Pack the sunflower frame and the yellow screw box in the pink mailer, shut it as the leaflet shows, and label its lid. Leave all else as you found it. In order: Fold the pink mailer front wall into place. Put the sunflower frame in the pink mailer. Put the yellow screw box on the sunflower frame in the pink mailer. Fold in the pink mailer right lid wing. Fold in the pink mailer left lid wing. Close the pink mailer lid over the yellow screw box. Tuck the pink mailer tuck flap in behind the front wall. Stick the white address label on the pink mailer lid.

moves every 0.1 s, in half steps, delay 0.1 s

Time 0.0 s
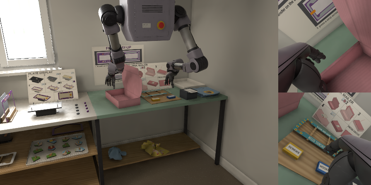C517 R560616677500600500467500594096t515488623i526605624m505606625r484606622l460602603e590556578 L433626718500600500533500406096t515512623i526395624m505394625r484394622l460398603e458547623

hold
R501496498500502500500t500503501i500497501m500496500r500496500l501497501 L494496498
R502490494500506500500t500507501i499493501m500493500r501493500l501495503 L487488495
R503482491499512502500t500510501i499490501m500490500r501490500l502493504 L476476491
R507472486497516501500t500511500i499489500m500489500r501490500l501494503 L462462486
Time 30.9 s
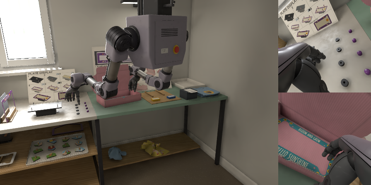C517 R484627686494599487455509589066t515506624i524587625m505587625r485589622l464587610e539593603 L375628617500600500565500424096t515512623i526395624m505394625r484394622l460398603e449586544

R619500500502508511500
R621498501502510511500
R619500500502510511500
R602500501500508511500
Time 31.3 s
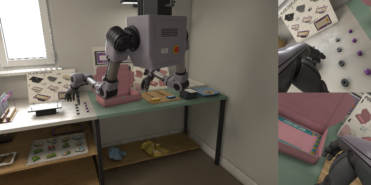C517 R510626686485598490461504592066t515506624i524587625m505587625r486587622l464586610e573594602 L375628617500600500565500424096t515512623i526395624m505394625r484394622l460398603e449586544

R583498500501506509500
R557498501500506506500
R536500500501504504500
R517500500
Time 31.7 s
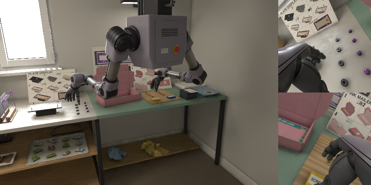C517 R528626686478597492466500594066t515506624i524587625m505587625r486587622l464586610e601582604 L375628617500600500565500424096t515512623i526395624m505394625r484394622l460398603e449586544

hold
hold
hold
R499514502
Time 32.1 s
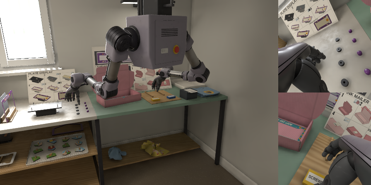C517 R530626686477597492466500594066t515506624i524587625m505587625r486587622l464586610e604579604 L375628617500600500565500424096t515512623i526395624m505394625r484394622l460398603e449586544

R499528502
R499542502
R499554504
R497564503
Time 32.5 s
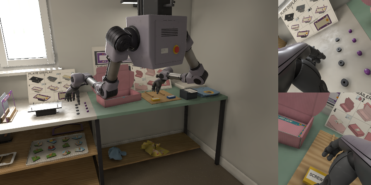C517 R530633686477597492466500594066t515506624i524587625m505587625r486587622l464586610e601582603 L375628617500600500565500424096t515512623i526395624m505394625r484394622l460398603e449586544

R497566501500498500500
R499556502
R501540503
R500524500
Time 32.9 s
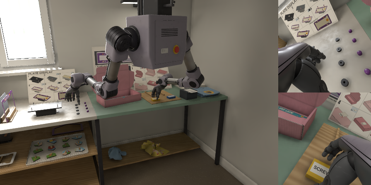C517 R530646687477597491465500594066t515506624i524587625m505587625r486587622l464586610e594587599 L375628617500600500565500424096t515512623i526395624m505394625r484394622l460398603e449586544

R500516500
hold
hold
Rt500502500i500497500m500498500r500499500l500500499
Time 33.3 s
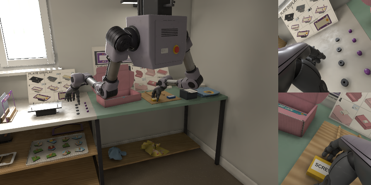C517 R530649687477597492465500594066t515506624i524587625m505587625r486587622l464586610e591588599 L375628617500600500565500424096t515512623i526395624m505394625r484394622l460398603e449586544

Rt500506500i499494500m500495500r500495500l501497500
Rt500509500i499491500m500491500r501492500l501494499
Rt500511500i499489500m500489500r501490500l501493499
Rt500511500i499493500m500489500r501489500
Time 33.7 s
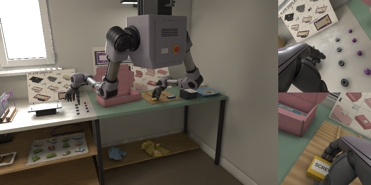C517 R530649687477597492465500594053t515513624i524580625m505581625r486581622l465580611e591588599 L375628617500600500565500424096t515512623i526395624m505394625r484394622l460398603e449586544

Rt501510499i500495500m500498499r501494500l501495499
Rt500498500i500501500m500499500r500499500l500501500
Rt501516497i499491499m500495499r500497499l500499500
Rt502533490i499481496m500489498r500494499l501496500
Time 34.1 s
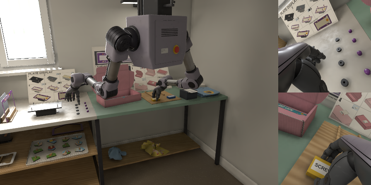C517 R530649687477597492465500594043t515517624i523576625m505576625r487575622l466576610e592588599 L375628617500600500565500424096t515512623i526395624m505394625r484394622l460398603e449586544

Rt504545482i498475493m500486496r501493498l501494500
Rt504541484i498478494m500488496
R500492500t504538486i498478494m500486496l501495500
R500482500t504532490i498481496m500488497r500495499
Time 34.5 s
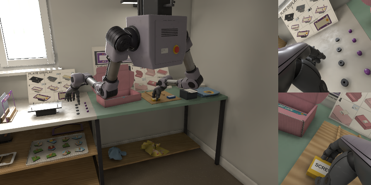C517 R530648687477597492465500594038t515521624i523574625m505574625r487574621l467571610e592588599 L375628617500600500565500424096t515512623i526395624m505394625r484394622l460398603e449586544

R500462500t503526493i499484497m500490498r500496499
R500442500t502520495i499488498m500492498r500498500
R500430500t501514497i499491498m500494498
R500428500t501510498i499493499m500495499r500499500
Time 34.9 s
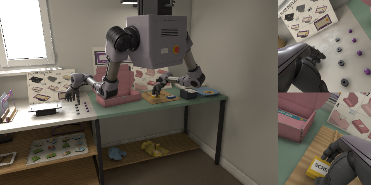C517 R530639687477597492466500594039t515520624i523574626m505574626r487574622l468568610e596586600 L375628617500600500565500424096t515512623i526395624m505394625r484394622l460398603e449586544

R500442500t501508499i500494499m500496499
R500462500t501510498
R500480500t501516497i499492498m500494498r500498500
R500494500t501521496i499489498
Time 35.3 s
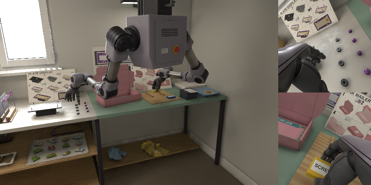C517 R530628687477597492466500594040t515518624i523574625m505574625r487574622l468568610e602581604 L375628617500600500565500424096t515512623i526395624m505394625r484394622l460398603e449586544

Rt502524494i499488497m500492498r500497500
Rt502526494i499487497r500497499
Rt502525494r500496499
Rt502524494
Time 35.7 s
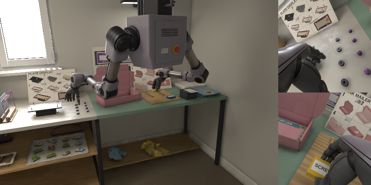C517 R530627687477597492465500594039t515519624i523573625m505574625r487574622l468568610e603580605 L375628617500600500565500424096t515512623i526395624m505394625r484394622l460398603e449586544

R491498501t502523495i499488498r500497500
R477496504t502521495i499489498m500493498
R454492509
R428486512t502519496i499490498
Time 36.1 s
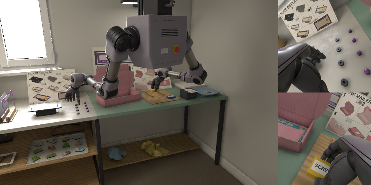C517 R527627687477597492465500594039t515519624i523573625m505574625r487574622l468568610e600582605 L375628617500600500565500424096t515512623i526395624m505394625r484394622l460398603e449586544

R403484516t502518496m500494498
R384482520
R377484522
R375488521m500494499
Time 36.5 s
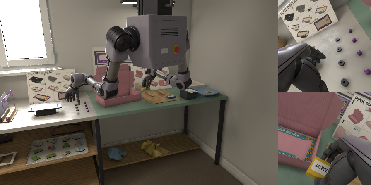C517 R505623691477597491465500594039t515519624i523573625m505573625r487573622l468568610e574592605 L375628617500600500565500424096t515512623i526395624m505394625r484394622l460398603e449586544

R374498520500502500500t501520496
R375510521
R380518520
R387526519
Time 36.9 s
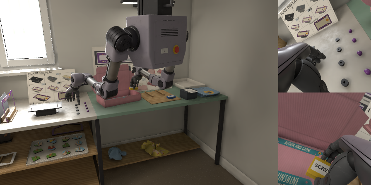C517 R477624696477597491466501594039t515519624i523573625m505574626r487573622l468568610e541592608 L375628617500600500565500424096t515512623i526395624m505394625r484394622l460398603e449586544

R405540515
R435554510t501518496
R461568507
R485576505
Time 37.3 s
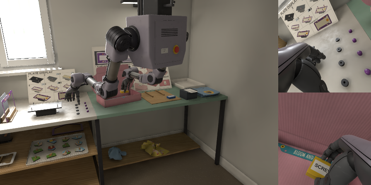C517 R459633699477597491466501594039t515519624i523573625m505574626r487573622l468568610e523584612 L375628617500600500565500424096t515512623i526395624m505394625r484394622l460398603e449586544

R499572502
R506556502
R506540502
R504524501
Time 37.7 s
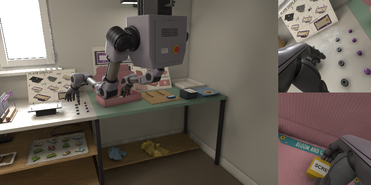C517 R457647699477597491466501594039t515519624i523573625m505573626r487573622l468568610e520582614 L375628617500600500565500424096t515512623i526395624m505394625r484394622l460398603e449586544

R502512501t500509499i500495499m500497499r500499500
Rt500499500i500499500m500499500r500499500
Ri500501500m500501500r500501500l500501500
hold
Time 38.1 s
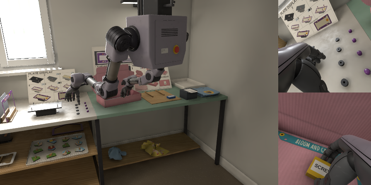C517 R458649699477597492466500594042t515517624i523574625m505574626r487573622l468568610e520581615 L375628617500600500565500424096t515512623i526395624m505394625r484394622l460398603e449586544

Rt500501500i500502500m500502500r500502500l500502500
Rt500500499m500502500r500502500l500502500
Rt500496500i500505500m500505500r500505500l499505500
Rt500493500i501507500m500507500r499508500l498510500
Rt500495501l497512500
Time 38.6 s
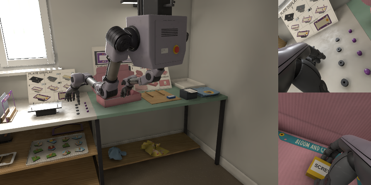C517 R458649699477597492466500594046t515516624i523576625m505577626r487576622l467570610e520581615 L375628617500600500565500424096t515512623i526395624m505394625r484394622l460398603e449586544

Rt500498500i500503500
Rr500501499
hold
hold
hold
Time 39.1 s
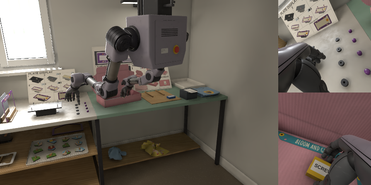C517 R458649699477597492466500594056t515511624i524582625m505583626r486583621l465582610e520581615 L375628617500600500565500424096t515512623i526395624m505394625r484394622l460398603e449586544

R500488500 L499488504t500497501i500503501m500503500r500504500l501502501
R500472500 L495474509501500498500t500494501i499507501m500507500r501507500l501505503
R500450500 L489454517501500496500t500490501i499510501m500510500r501510500l502507504
R500432500t500502500i500498500m500498500r500498500l500499500 L487436525504500495500t500489501i499510500m500511500r501510500l501506503
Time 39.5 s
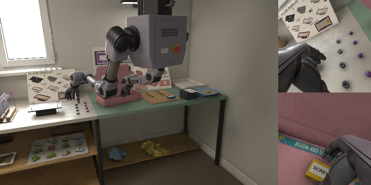C517 R458645699477597492466500594056t515511624i524582625m505583626r486583621l465582610e521582614 L374624618501600500565500424094t515508624i525400626m505398625r484399622l461401605e449585545

R499412497501498498500t500506500i500495500m500494500r500495500l501496500 L485416531505500493500t500489500i499510500m500511500r501511500l501507503
R499394496501496498500t500509500i499492500m500491500r501491500l502493500 L481400536503500491500t500489500i499510500m500511500r501511500l502507503
R498388495498492499500t500511500i499490500m500489500r501490500l502490500 L478394539503500491500t500489500i499511500m500511500r501511500l502509502
R496388492498490499500t500511500i499489500m500489500r501489500l502490500 L478396537505500491500t500489500i499510500m500511500r501511500l502510501
